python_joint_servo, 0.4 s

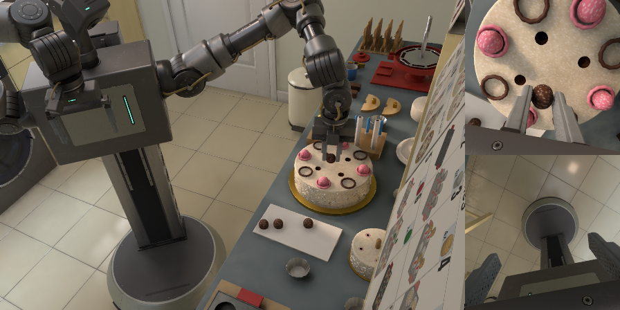R joints 155 5 -100 110 -54 57 -150, 317 0 1202, 0 0 -100, 0 -100 0, 110. L joints -5 117 -9 107 -68 22 85, 349 606 971, 0 -1 -100, 43 90 -1, 26. Torso joints 673. Base. Camera 1135 227 1758, -74 10 -66, 22 97 -10
right.servo_j([2.701, 0.081, -1.753, 1.926, -0.934, 1.003, -2.623])
right.gripper.move(0.110)
left.servo_j([-0.090, 2.035, -0.150, 1.867, -1.187, 0.379, 1.481])
left.gripper.move(0.026)
torso.move(0.673)
base.move(0.000, 0.000, 0.000)

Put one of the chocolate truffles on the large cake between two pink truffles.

right.servo_j([2.702, 0.080, -1.754, 1.924, -0.935, 1.005, -2.625])
left.servo_j([-0.091, 2.026, -0.323, 1.562, -1.152, 0.457, 1.161])
left.gripper.move(0.025)
